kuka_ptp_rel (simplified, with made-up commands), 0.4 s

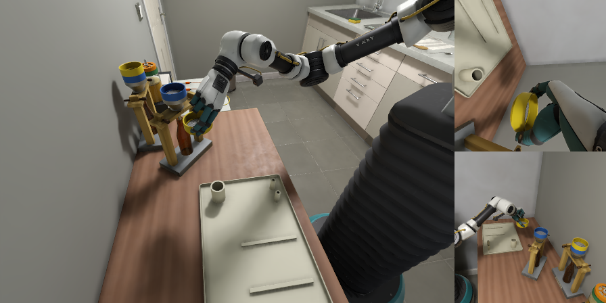R joints 20 47 102 58 -66 -62, 559 -437 283, 55 -34 -76, 53 85 0, 77, tips 15 3 124, 24 95 126, 6 95 125, -10 42 56, -22 42 51. Torso joints 435. Base. Camera 740 25 619, -37 -63 -69, -85 53 -3

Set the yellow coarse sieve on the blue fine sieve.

PTP_REL {A1 10.20, A2 4.70, A3 -8.95, A4 3.78, A5 -4.29, A6 -2.58}
GRIP(62.2)
